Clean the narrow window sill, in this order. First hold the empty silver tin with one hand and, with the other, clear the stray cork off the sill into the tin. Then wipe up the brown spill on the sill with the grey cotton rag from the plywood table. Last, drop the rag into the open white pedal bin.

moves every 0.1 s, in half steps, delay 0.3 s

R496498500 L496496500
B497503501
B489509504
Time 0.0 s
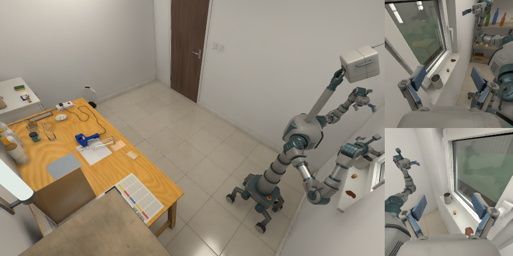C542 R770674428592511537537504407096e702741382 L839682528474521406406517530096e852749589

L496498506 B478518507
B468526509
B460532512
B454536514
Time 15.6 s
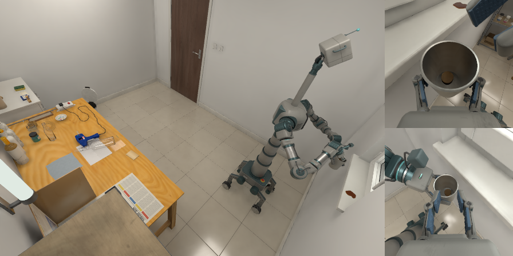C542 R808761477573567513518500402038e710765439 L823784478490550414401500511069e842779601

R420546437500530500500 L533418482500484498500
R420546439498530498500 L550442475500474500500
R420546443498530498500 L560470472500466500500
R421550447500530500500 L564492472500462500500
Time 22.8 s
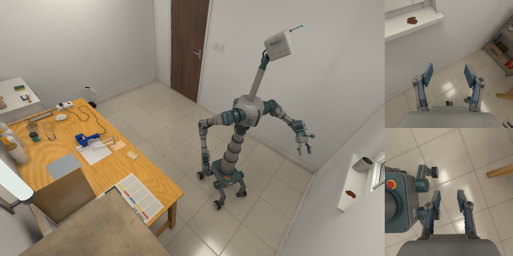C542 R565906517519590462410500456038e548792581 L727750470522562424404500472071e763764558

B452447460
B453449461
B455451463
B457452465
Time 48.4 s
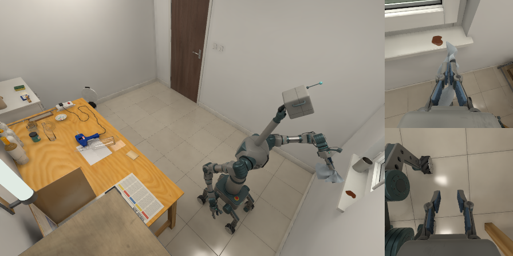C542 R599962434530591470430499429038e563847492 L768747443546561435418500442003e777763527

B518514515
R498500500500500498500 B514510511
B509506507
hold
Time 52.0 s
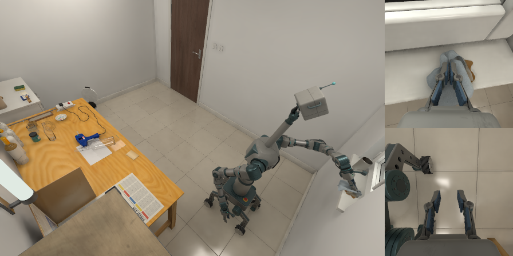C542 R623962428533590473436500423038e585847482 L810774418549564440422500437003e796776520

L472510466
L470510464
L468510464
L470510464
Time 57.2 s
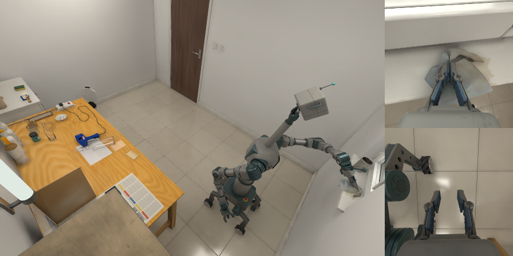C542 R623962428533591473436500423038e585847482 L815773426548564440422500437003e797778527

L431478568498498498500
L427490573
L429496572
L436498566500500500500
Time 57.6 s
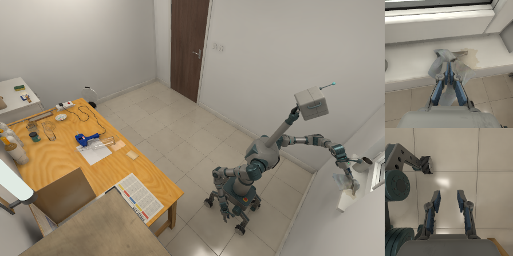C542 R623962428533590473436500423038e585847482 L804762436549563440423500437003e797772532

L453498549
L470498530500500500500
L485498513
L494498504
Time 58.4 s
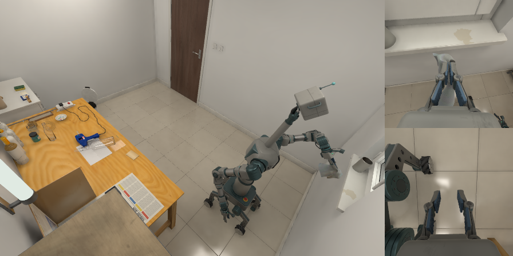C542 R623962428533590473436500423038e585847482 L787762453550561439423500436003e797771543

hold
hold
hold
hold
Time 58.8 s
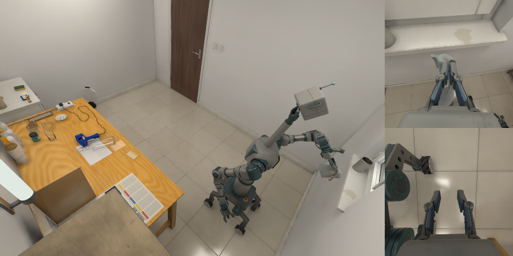C542 R623962428533590473436500423038e585847482 L787762453550561439423500436003e797770543

hold
B497499498
B493497495
B487495492
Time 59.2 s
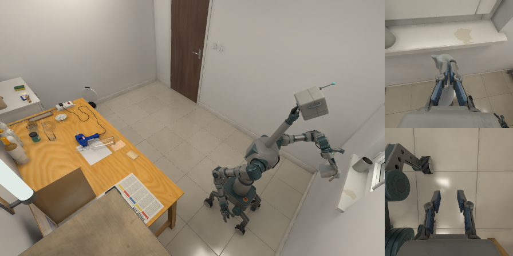C542 R623962428533590473436500423038e585847482 L787762453550561439423500436003e797770543

B480493488
B474491483
B469489480
B464487477
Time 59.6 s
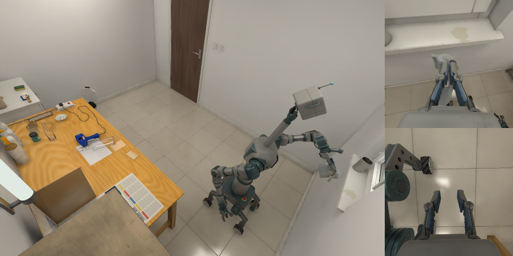C542 R618962431532591472434500425038e581847484 L783762453549562438422500438003e794770542

B459485473
B454484470
B450483468
B446482465
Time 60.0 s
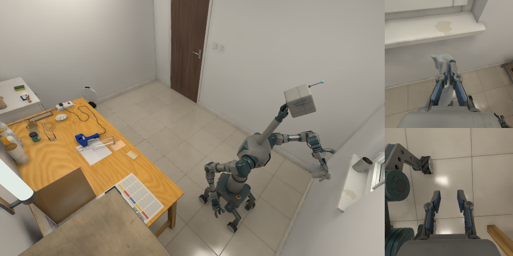C542 R599962439530591470430500429038e567847494 L765762451545562435418500443003e783770539

B442480463
B438479461
B436479459
B434478457
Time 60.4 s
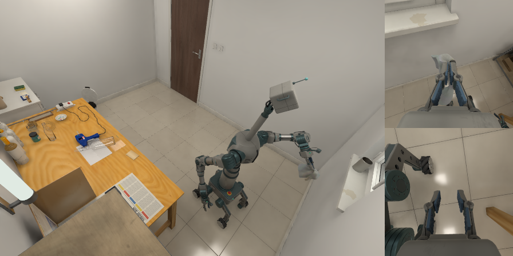C542 R571962455527591467423500436038e546847512 L737762450538562431413500451003e766770536

B432477456
B431477456
B431477455
B431477455
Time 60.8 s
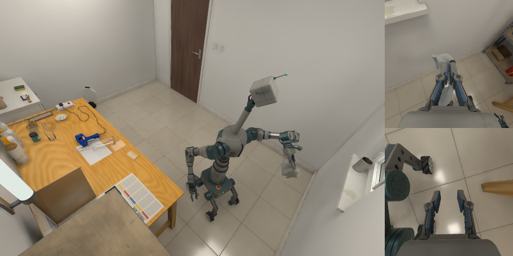C542 R539962479523591464415500447038e522847538 L703762453529562427407500463003e742770535

B431477455
B431477456
B433478457
B435479459
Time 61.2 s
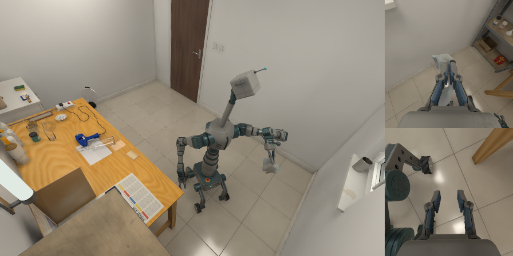C542 R507962509518590461409500459038e499847570 L666762460519562424403500476003e717770537

B437479460
B440480461
B444481464
B448482466
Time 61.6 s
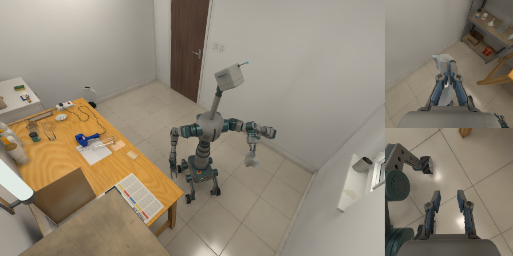C542 R482962541513590459404500471038e481847603 L633762473509562422401500488003e693770542

B452483469
B457485472
B461486475
B466488478
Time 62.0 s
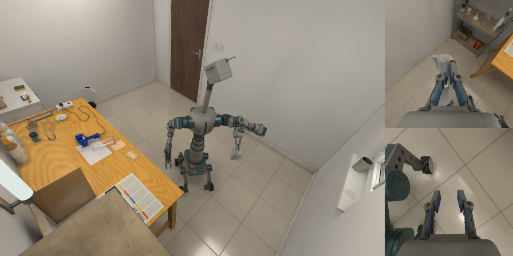C542 R464962571508590458402500481038e469847633 L606762486501561421400500499003e673771549

B472490482
B478492485
B484494489
B489496493
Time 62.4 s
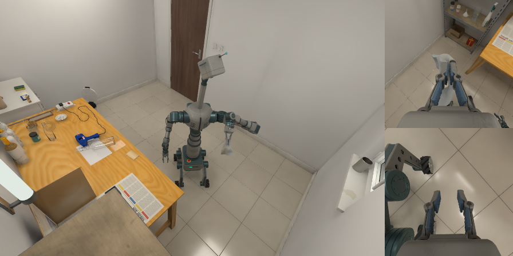C542 R453962592505590458401500488038e463847655 L589762497495561421400500506003e659771555

hold
B498498498
B497494496
B495488492
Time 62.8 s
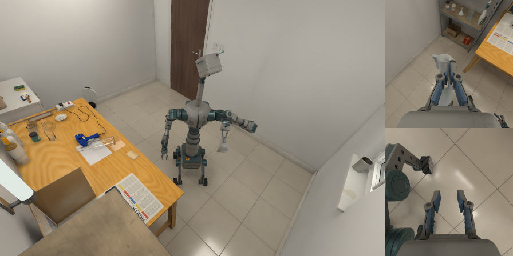C542 R450962600504590457400500491038e461847665 L583762502493561421400500509003e654771558

B492481488
B489476485
B487471481
B485466478
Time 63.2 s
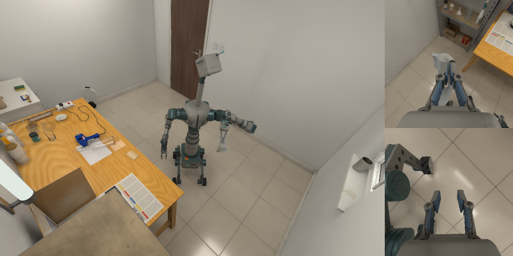C542 R446962603502590458400499493038e459847667 L579762502491561422401499511003e650771557

B482461475
B479458472
B478454469
B476450466
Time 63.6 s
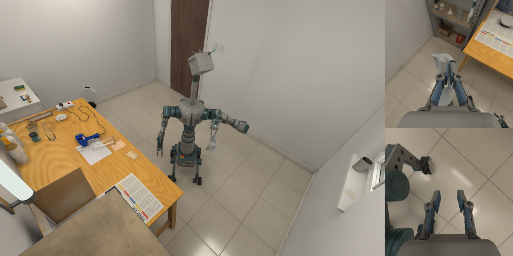C542 R431962613500591458400500499038e448847675 L557762504486561422402500517003e633770555

B474446464
B472443462
B471440460
B470438458
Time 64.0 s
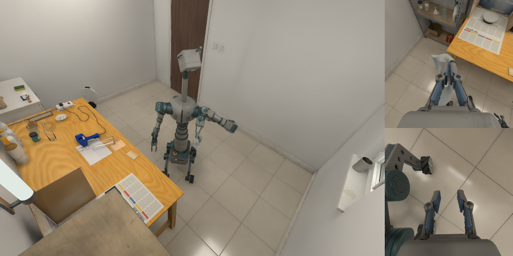C542 R409962632496591458400500509038e433847691 L524762511479562424404500527003e606770554

B469436457
B468435457
B467435456
B467435456
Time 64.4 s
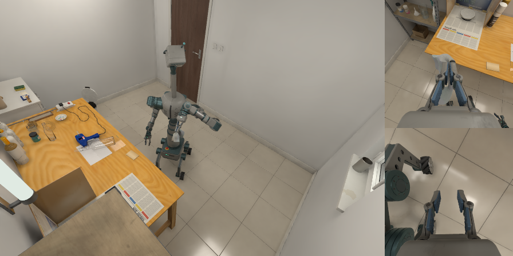C542 R384962658491591458402500521038e415847714 L483762524470562427408500538003e571770557

B468434456
B468434456
B469436457
B469438458
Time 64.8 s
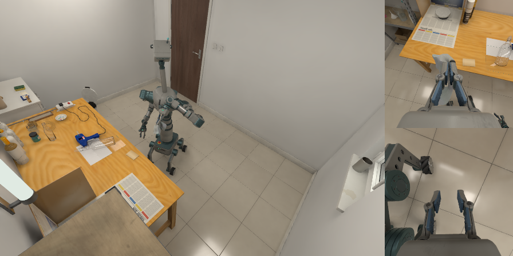C542 R361962690486591460406500534038e400847741 L441762544460561432414500550003e533770565

B470440460
B472442462
B474445463
B475449465
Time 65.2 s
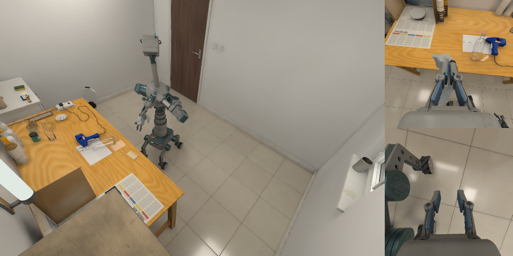C542 R343962723481591462411500546038e388847769 L403762569452562438421500561003e497770577

B477452468
B479456471
B481460473
B483465476
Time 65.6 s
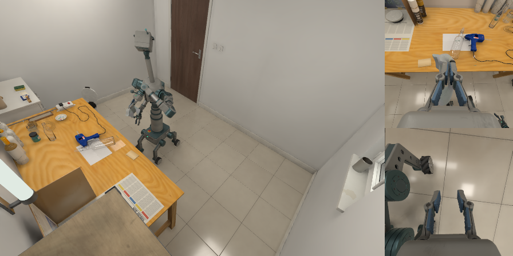C542 R331962753477591464417500555038e380847794 L373762593446562443428500569003e467770592

B486470480
B489475484
B491480487
B493486491
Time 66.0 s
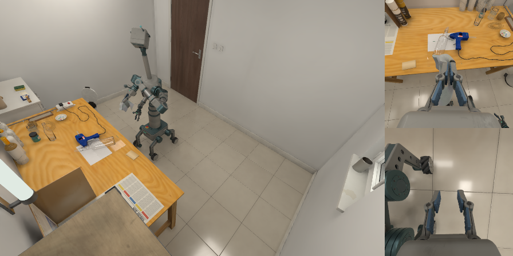C542 R324962775474590466421500562038e377847813 L354762613441561447433500575003e447771604

B496492494
B499496497
B501496498
B504492495
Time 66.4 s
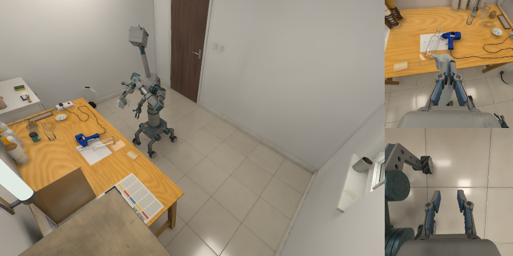C542 R322962786473590467423500564038e376847823 L346762622439561450436500577003e437771611

B506486491
B508479487
B510473484
B512468480
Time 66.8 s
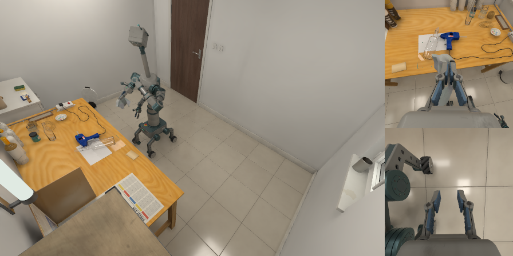C542 R320962787472590468424500565038e375847825 L344762622438561451437499578003e433771612

B513464477
B515459474
B516455470
B518450467
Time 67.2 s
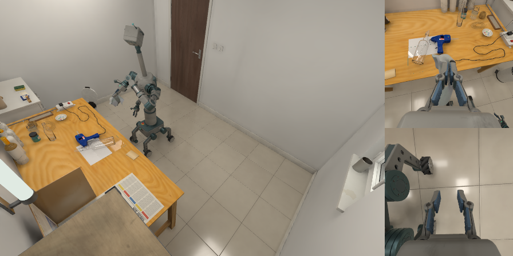C542 R310962796470590469428500569038e367847830 L324762631436561454442500581003e414770615

B519446466
B521442463
B521439461
B522436460
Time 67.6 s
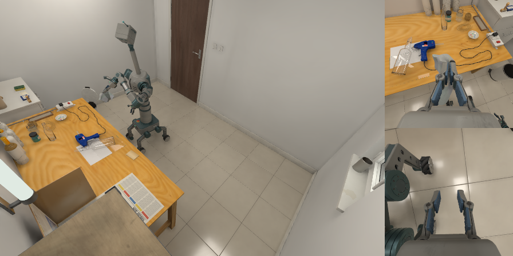C542 R295962812468590472435500576038e355847840 L294762646432561460449500586003e384770621

B523435458
B524433457
B524432456
B524430456
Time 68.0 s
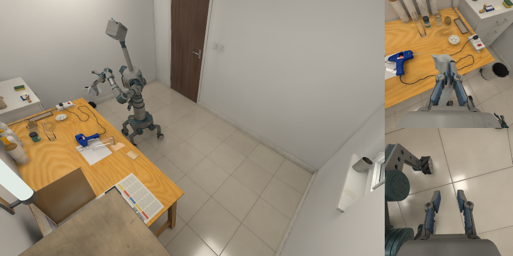C542 R277962834465590476444500583038e341847855 L256762670428561469460500592003e344770634

B524430456
B523431456
B523432456
B523433457
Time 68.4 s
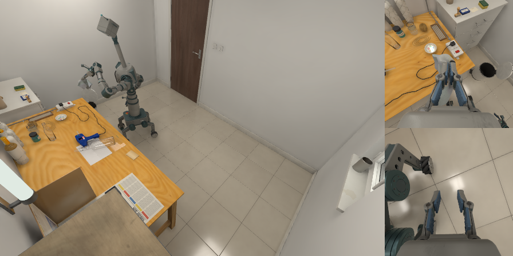C542 R261962861462591481456500590038e327847873 L218762701424562478472500596003e301770654

B523436459
B522438460
B521440462
B520444464
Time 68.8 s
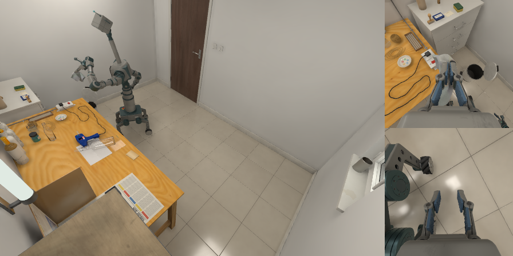C542 R249962890460591486468500595038e316847893 L185762737422562489485500599003e261770679

B519447466
B517451469
B516456472
B514461474
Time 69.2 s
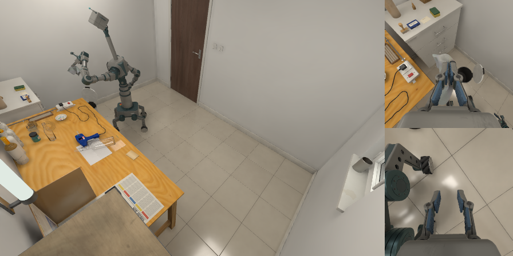C542 R242962916458590491479500598038e308847911 L161762771421562497497500600003e229770705

B512465478
L504498494 B511470481
B509477485
B507482488
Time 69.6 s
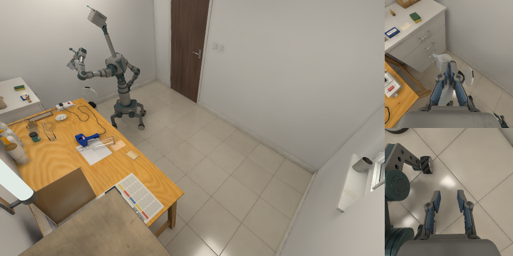C542 R238962936458591494487500599038e304847926 L145762798421562504505500600003e207770728

B505488492
B502494496
hold
hold
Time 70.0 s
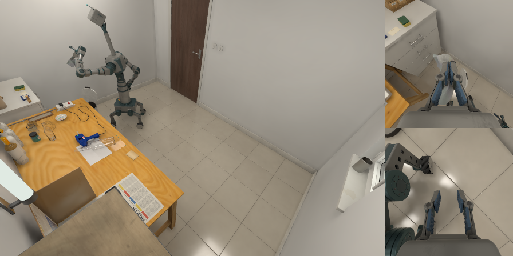C542 R237962946458590496491500600038e302847934 L138762813422562507509500600003e196771741

hold
hold
hold
hold
